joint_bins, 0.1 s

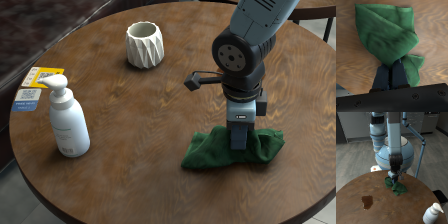R joints -98 49 -5 109 9 22 151, 109 604 675, 0 0 -100, 90 43 0, 10. Camera -495 353 1360, 60 41 -68, 52 -85 -6

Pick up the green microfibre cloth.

133 127 127 124 127 133 123 15
